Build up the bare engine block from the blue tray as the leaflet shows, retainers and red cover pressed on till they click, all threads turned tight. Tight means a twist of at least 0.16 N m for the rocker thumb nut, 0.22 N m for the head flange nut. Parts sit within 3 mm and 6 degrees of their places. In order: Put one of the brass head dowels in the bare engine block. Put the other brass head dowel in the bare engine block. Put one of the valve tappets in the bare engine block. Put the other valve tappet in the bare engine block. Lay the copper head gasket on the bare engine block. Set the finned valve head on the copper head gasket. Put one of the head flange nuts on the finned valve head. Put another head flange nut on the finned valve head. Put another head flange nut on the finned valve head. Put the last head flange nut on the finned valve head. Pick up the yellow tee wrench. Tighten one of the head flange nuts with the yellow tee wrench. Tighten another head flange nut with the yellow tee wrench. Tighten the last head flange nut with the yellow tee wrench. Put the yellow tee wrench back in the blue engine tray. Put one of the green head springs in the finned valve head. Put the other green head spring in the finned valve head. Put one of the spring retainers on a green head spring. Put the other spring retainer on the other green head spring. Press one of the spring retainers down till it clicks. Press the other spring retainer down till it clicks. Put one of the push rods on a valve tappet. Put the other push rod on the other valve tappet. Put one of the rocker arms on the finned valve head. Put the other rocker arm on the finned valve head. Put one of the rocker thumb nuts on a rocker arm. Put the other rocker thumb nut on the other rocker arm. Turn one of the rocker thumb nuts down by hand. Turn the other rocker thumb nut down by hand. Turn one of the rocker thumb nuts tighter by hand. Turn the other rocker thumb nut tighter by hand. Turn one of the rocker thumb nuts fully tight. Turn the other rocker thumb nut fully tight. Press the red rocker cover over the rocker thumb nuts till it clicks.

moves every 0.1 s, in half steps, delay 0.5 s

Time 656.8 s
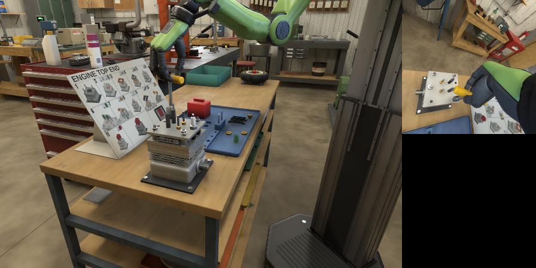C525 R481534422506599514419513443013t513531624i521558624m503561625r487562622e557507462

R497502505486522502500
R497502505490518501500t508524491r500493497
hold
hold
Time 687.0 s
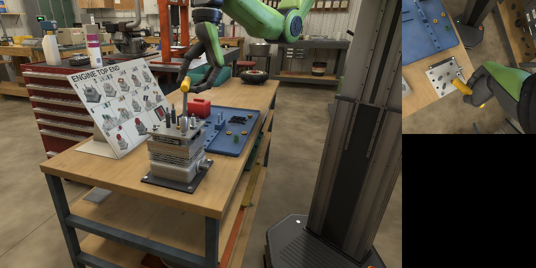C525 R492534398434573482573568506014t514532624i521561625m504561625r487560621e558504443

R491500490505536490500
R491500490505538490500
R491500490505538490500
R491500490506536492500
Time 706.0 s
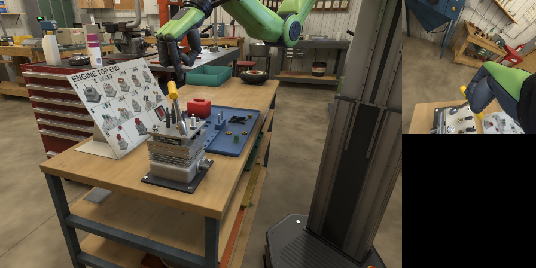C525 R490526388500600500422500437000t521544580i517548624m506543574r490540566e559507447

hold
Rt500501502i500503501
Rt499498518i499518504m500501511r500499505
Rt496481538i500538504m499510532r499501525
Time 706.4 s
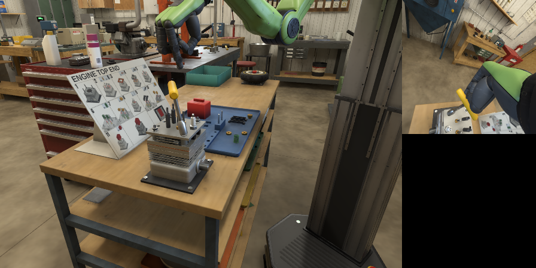C525 R489520388500600500422500438000t521544580i517548624m506543574r490540566e557505446

Rt495458540i502547500m498539546r498527550
Rt495449523i505536497m498559536r498555548
Rt498466505i504521495m499543517r499562526
Rt499482497m500524501r500535505
Rm500510499r500517498
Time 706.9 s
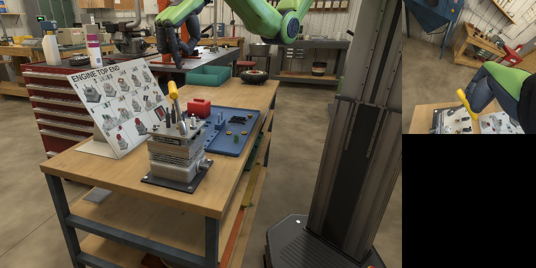C525 R489520388500600500422500438000t521544586i517554626m506543577r490540567e557505446

hold
hold
hold
hold
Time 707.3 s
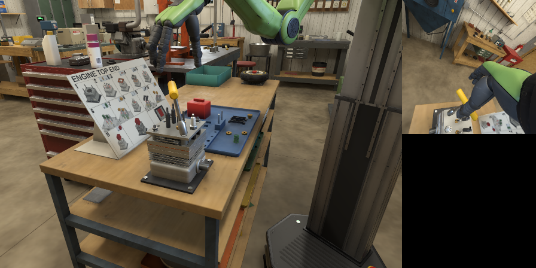C525 R489521388500600500422500438089t515494625i521601625m504596626r488590624e557505446

hold
hold
hold
hold
hold
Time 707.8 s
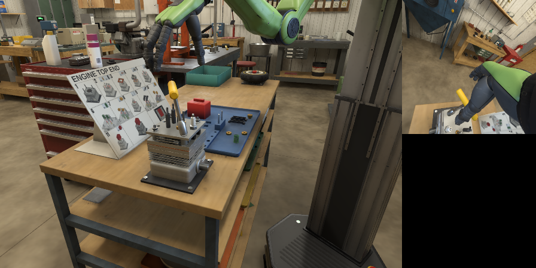C525 R489520388500600500422500438096t515488623i521605624m504606625r488606622e557505446

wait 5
R501504504509488503500t500513502i500487502m500492500r500493500
R502508508521472506500t500517502i500483502m500488500r500489500
R502512512534452508500t500515501i500485501m500488500r500489500
R500516519545434511500t500510500i500489500m500488500r500489500
R498514520548424512500t500511500i500490500m500488500r500489500
R498512520547420510500t500512500i500489500m500488500r500489500
R497508518544418507500t500511500i500489500m500488500r500489500
R495506518542418506500t500509500i500495500m500488500r500488500
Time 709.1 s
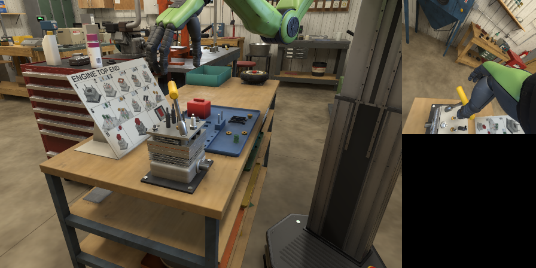C525 R490522389497599510431505427077t515501625i521591626m504596625r488597622e557505445

R494502514537416505500t500502500i500495500m500495500r500490500
R493502511536414501500t500503500m500496500r500495500
R494498506534414500500t500502499i500496499m500499500r500497500
R495498504530412497500t501509498i500494499m500497499
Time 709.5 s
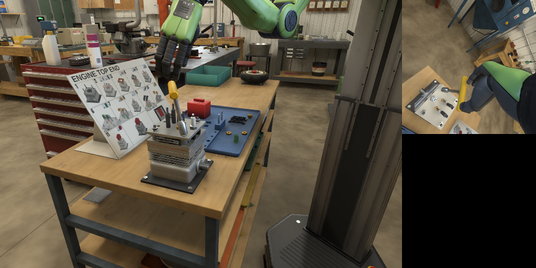C525 R488524394475590535478530407049t515515625i521578626m504581625r488583622e554501443

R496498501528412495500t500501500i500501500m500499500
R497498499523410493500i500502500
R499498496520410491500
R500498494518414490500
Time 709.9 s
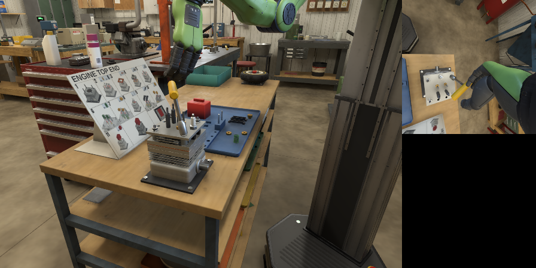C525 R486525397450579535533555423036t515521625i521571626m504572625r488573622e551497440

R502498493512432490500
R503500495508454491500
R501508497503476497500
R502518499
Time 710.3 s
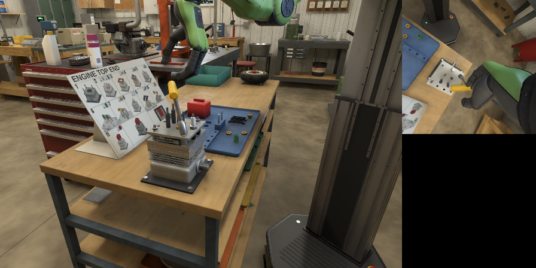C525 R485524396437577508574563477033t515523624i521571625m504571625r488571622e548491437

R501526502500500500500
R500528500
R500530500
R500528500
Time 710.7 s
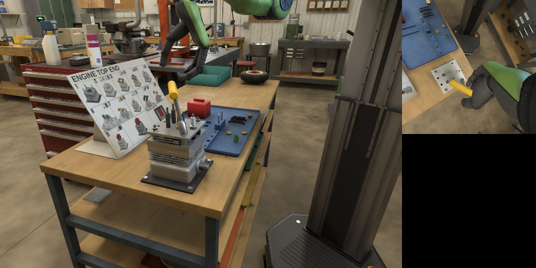C525 R485524394441580491580559510033t515523625i521571625m504571625r488571622e547488436

R500524500
R500518500
R502512499
R502508499
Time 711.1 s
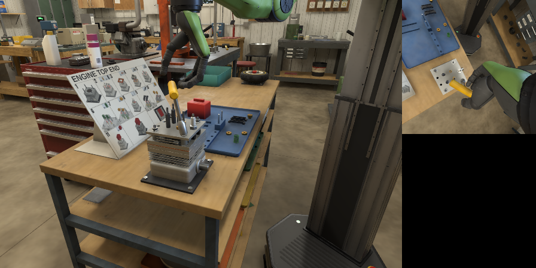C525 R485530395441580490580559510033t515523625i521571625m504571625r488571622e548490436

hold
hold
hold
Rt500506500i500493500m500492500r500494500
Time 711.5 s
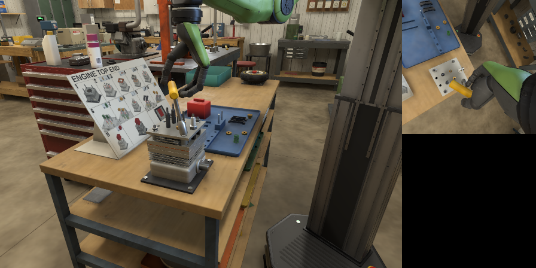C525 R485534395441580490580559510033t515523625i521571625m504571625r488571622e548491437

Ri500490500m500490500
Rt500505500i500496500m500495500r500494500
Rt500505500i500496500m500496500r500495500
Rt500502500i500500501m500499500
Rt500504499i500498500m500498500r500494500
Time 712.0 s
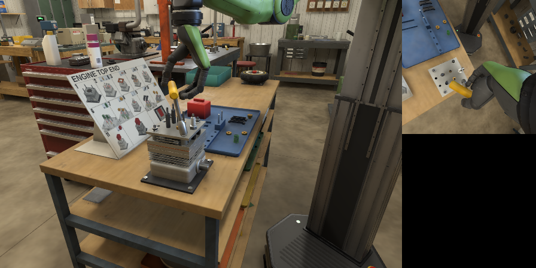C525 R485535395441580490580559510033t515523625i521570625m504571625r488571622e549491437

Rt501508497i500496498m500497498
Rt501511497i500494498m500496498r500497499
Rr500497499
Rm501496499
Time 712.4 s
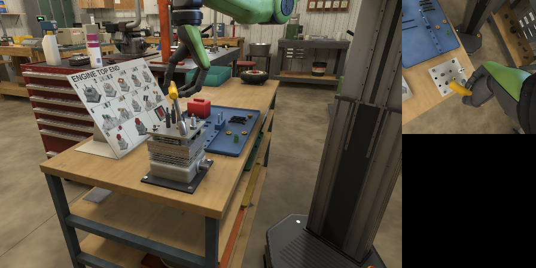C525 R485535394441580490580559510018t515530625i521563625m504563626r488563622e549491437

R504500501t500510497r500497499
R509500501
R518500503499500498500m500497499
R522502503
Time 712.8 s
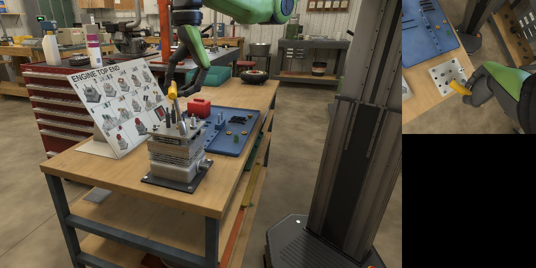C525 R485535395441580490580559510015t516531624i521561625m504561625r488560622e549491437

R520502504
R516502503499498498500
R511504503
hold
hold
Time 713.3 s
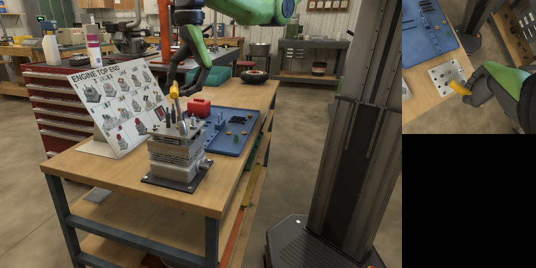C525 R487535395442581490580559510015t516531624i521561625m504561625r487560622e550493438

hold
hold
hold
R499502503t500515495i499492497m500495498r500498499
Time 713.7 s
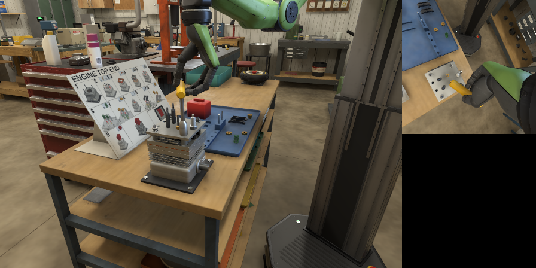C525 R491535396442581489580559511015t516531624i521561625m504561625r488559622e552496438

R497502505500504500500t501519494i499489497m500494498r500497499
R499502503500518500500t501519493i499489496
R499502498501536497500
R500502494501560497500t501518494
R499502490501576497500t501517495i500490497
R501502489501584497500
R499502490501584497500t501516495i500492498
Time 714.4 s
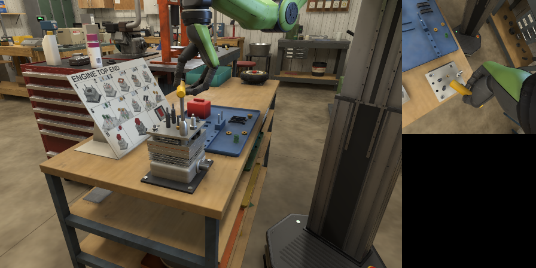C525 R490535396442581490580559509014t515532624i521561625m504560625r487558621e552496439

R498502492501570497500t502515496i500496499m500497499r501498499
R497504497502550499500t503513497i500500499r501498499
R497504499500528500500t504511497i500502500m500498499
Rt504509498i500501500m500499499r500499500
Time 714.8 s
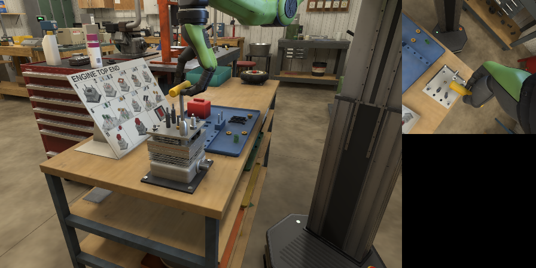C525 R491535396446582522574558467014t514530624i520559625m504560625r487558621e550491436

Rt504507499i500501501
Rt504508498
R499508503r500498499
Rt505508498m500500501
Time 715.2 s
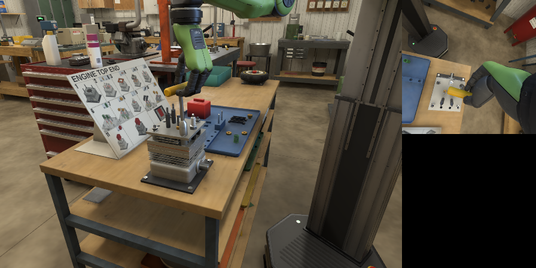C525 R491534395459582540558558443014t512529624i520556624m504560625r488561621e547487434

hold
Rr500499500
Rm500499499
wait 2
Rt502504499m500499500r500499500
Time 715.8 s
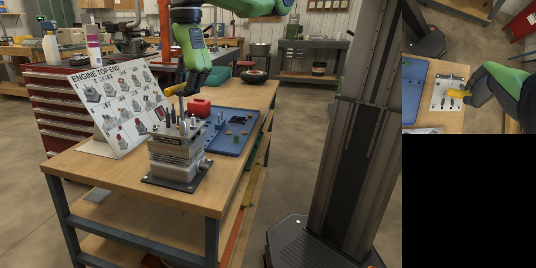C525 R491534395459582541557558441014t513530624i520558625m504560625r488562621e547486434

Rt499500500m500500501r500499500
Rt500499500i500502500m500502500r500501500
Rt501498500i500503500m500503500r500503500
Rt501497500i500505500m500505500r500505500
Rt501494500i500509500m500509500r500507500
R500500500500500500500t501494500i500508501m500507500r500506500
Rt501498500i500506501r500503500
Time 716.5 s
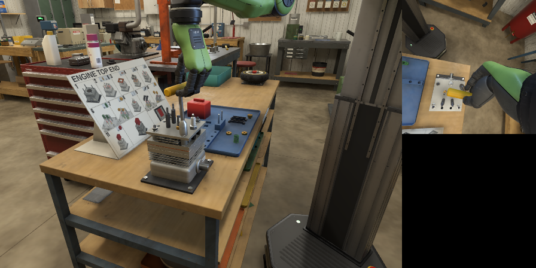C525 R491535395459582541557558441017t512528624i520558625m504561626r488563622e547486434

Rt501501500
hold
hold
hold
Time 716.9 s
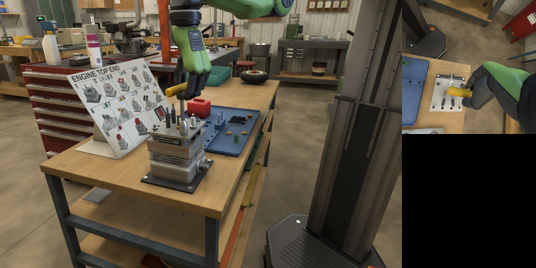C525 R491535396460582541557558441029t514523624i520566625m504568625r488570622e547487434

R500498500500492500500
R501498502500476500500
R499500504500464500500
R500502506500460500500
R500500506498470501500
R501500502500484500500
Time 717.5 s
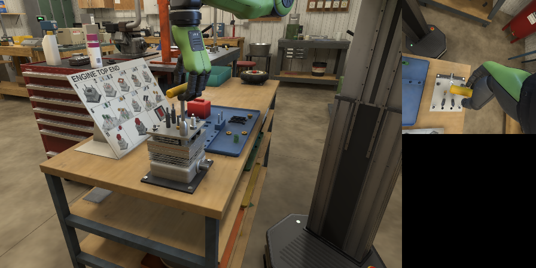C525 R491535396459582541557558442032t515523624i521570626m504571626r488572622e547487434

R498500501500496500500
hold
R500500500
hold
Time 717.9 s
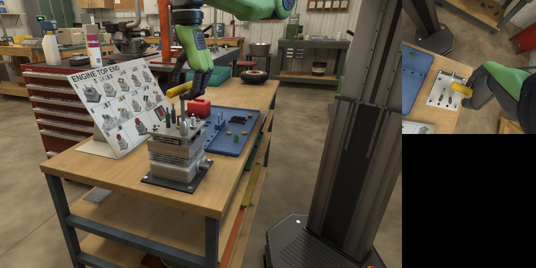C525 R490535396450582529570558457032t515523624i521570626m504571626r488571622e549490435

hold
R503502495t500504500i500495500m500495500r500495500
R503504491500498500500t500510500i500494500r500489500
Rt500505500i501494500m500494500r500495500
R501500497500500500500t500504500i501494500m500494500r500495500
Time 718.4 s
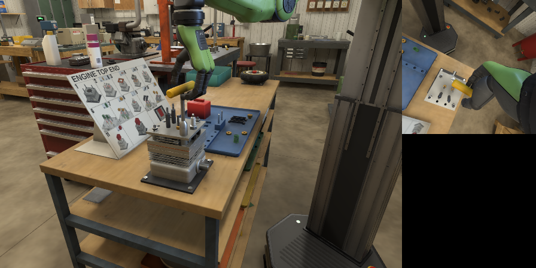C525 R490535396449582527571558460032t515523624i521570626m504571626r488571622e549490435

Rt501500500i500499500m500499500
R500500500t501510497i499494498m500498498r500494500
Rt502520493i499490496m500496497
Rt502525491i499486495m500494498r500495498
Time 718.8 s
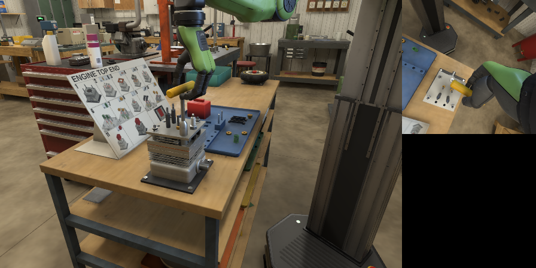C525 R491536395449582527571557460022t515529624i521565626m504566626r488564622e549489435

Rr500493497
Ri500486495
Rm501495498r501494498
hold
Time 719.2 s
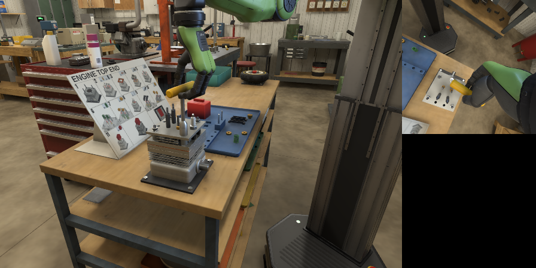C525 R491536395449582527571557460015t515532624i521561625m504562624r488561623e549489435

Ri499487495
hold
R499498498500504500500
R497500499500528500500
R495500497502548499500
R497500499502538499500
Rt503523491i500489496
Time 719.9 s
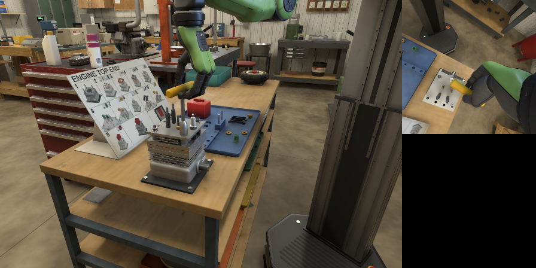C525 R490536395449582527571557460014t515532624i521561625m504561624r488561622e549489435

hold
Rt504522492i499490497r501491497
hold
hold
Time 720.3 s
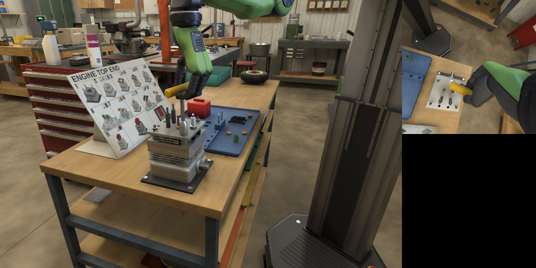C525 R490536395457582539561558446014t513532624i521560625m504562625r488563623e547486433

hold
Rt505521492m500495498
Rt505520493i500491497
hold
Rt505521493
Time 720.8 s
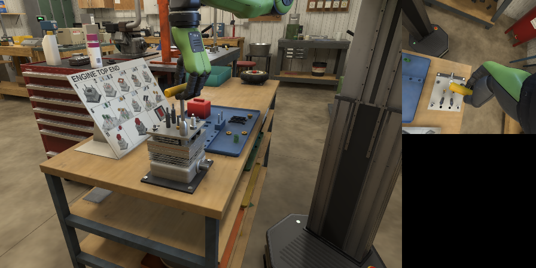C525 R490536395458582539560558445014t513532624i521560625m504562625r488564623e547486434

hold
hold
R501498502498486501500
R501498502498474501500
R501498502498480501500
hold
Ri499489496r500492497
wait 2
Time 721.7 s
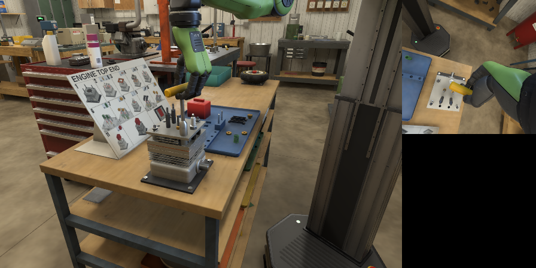C525 R490536396454582535565558451015t515532624i521561625m504562625r488563623e548487434

hold
hold
R501498497
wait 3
R502498499500492500500
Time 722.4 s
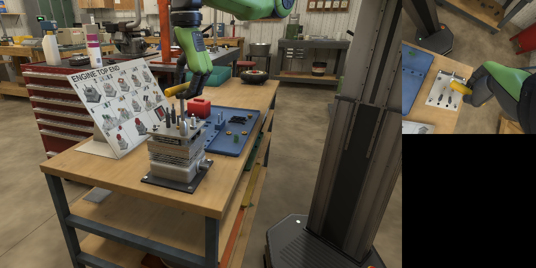C525 R490536396453582533567558453014t515532624i521561625m504562625r487562623e548488434

R502498499500486500500
R503496501498486501500
R504496501497490503500
R502496499498498501500t501521493i500488496r501493497
R501496497500506500500
R499494498500510500500
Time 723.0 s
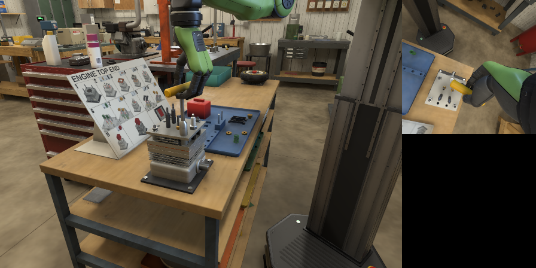C525 R490536396452582531569558456014t516532624i521561625m504562625r487562622e548487434

R501492497500508500500t500519493
R501490497500506500500
R504488499t500517494i499489496
R502486499
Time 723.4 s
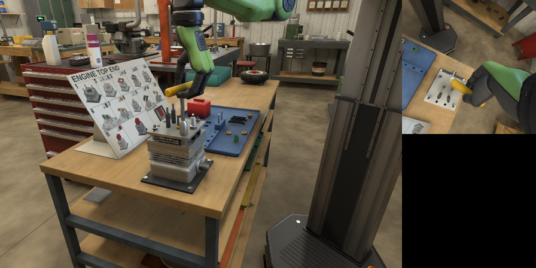C525 R490536396450582529570558458014t516533624i522562625m504562625r488561622e548489435

R502484499t500516494r501493497
hold
hold
Rt500520492i499488496r500495498
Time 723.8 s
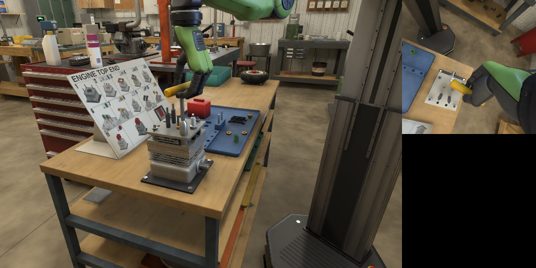C525 R490535396452582531569558456015t516533624i522562625m504563625r488562622e548488434

R502502499t500522492m500495498
Ri499487496
hold
hold
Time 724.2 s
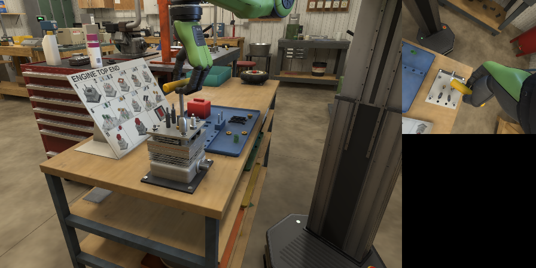C525 R490533395451582531568558455014t516532624i521562625m504562624r488560621e548487434

R501500497500518500500
R501502496500540500500
R498502492502562499500t499520492
R497500490502580499500
R495498491503590501500
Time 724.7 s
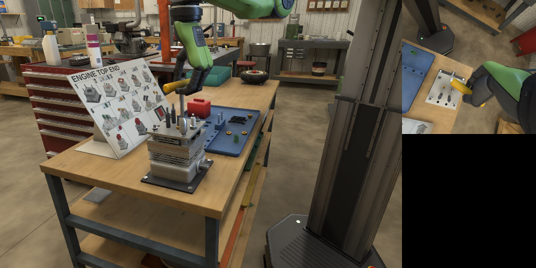C525 R490534396451582531568558455014t516533624i521562625m504562624r487560621e548488434

R496498493503588501500
R498498494501572502500
R499498496501554502500
R499500498500528500500
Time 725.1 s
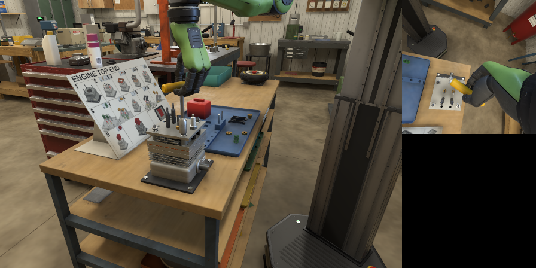C525 R490534395462581544554558439014t516532624i521562625m504562624r487560621e546484433

R499502498t498521492
R504504499500488500500
R504504499500478500500
R502506499500506500500
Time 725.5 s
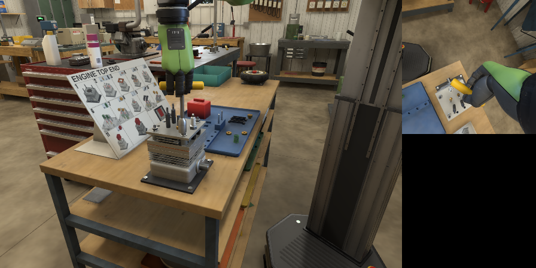C525 R490534395494581559510559420014t516533624i521562625m504562624r487560621e542476432

R497506499500534500500
R498508501500514500500
R501510502500482500500
R503510501500488500500
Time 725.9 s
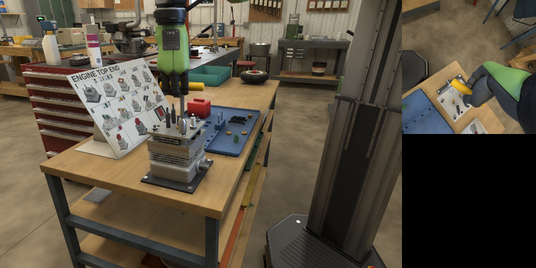C525 R490534394498581559504559420014t516532624i521561625m504562624r487560621e541474431

R502510499500508500500
hold
R501504502502500499500
R501504502501496497500t499519493m500496499r501497499
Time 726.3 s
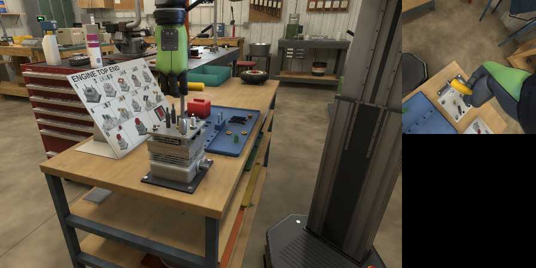C525 R490535394503581559496559420014t515532624i521561625m504561624r487560621e541473431

hold
hold
R501504502500500500500t499518494i500490496r500498499
Rt499517495i500491497m501497500
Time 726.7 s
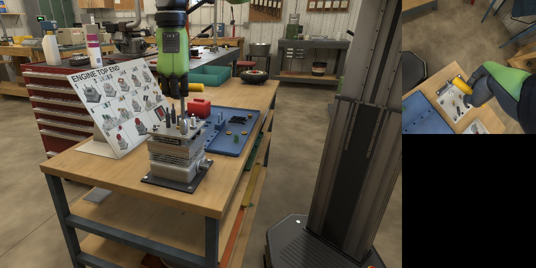C525 R490536394502581559497559419012t514533623i521560625m504560624r488559620e541474431

Rt500516495i499492497
Rt500514496i499493498m500498499
Rt500512496i499494498m500498499
Rt500508498i499496499m500499500r500499500
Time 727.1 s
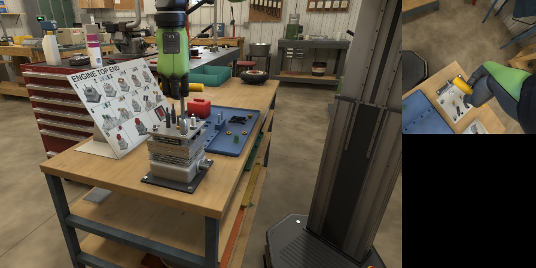C525 R490536394501581559499559419011t514534623i521559625m503559624r488559620e541473431

Rt500503499i500499499
Rt500499500i500501500m500501500r500501500
R500500500t500498500i500502500m500502500r500502500
Rt500497500i500503500m500504500r500504500
Rt500497500i500504500m500504501r500504500
Rm500503500
hold
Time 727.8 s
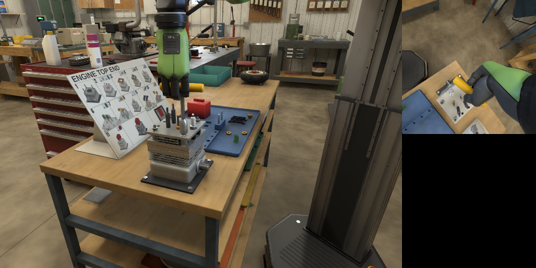C525 R490536394501581559499559419010t514534624i522559625m503559624r488559621e541473431

hold
R500496500500498500500
R500492500500496500500
R500492500500496500500
R500492500500496500500
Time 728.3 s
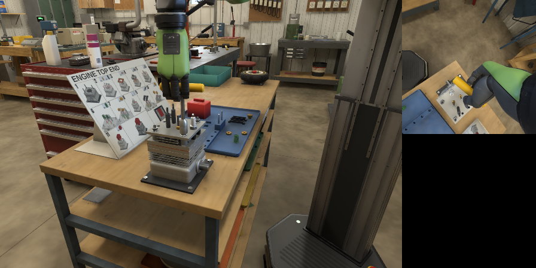C525 R490536394501580559499559420019t513530624i522564625m503564624r488564621e541473431

Ri500499500
R502498499500498500500
hold
R500500500
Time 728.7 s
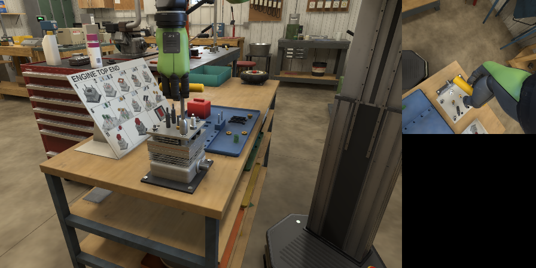C525 R490535394501581559500559419019t513530624i522564625m503564624r488564621e541473431

hold
hold
hold
hold
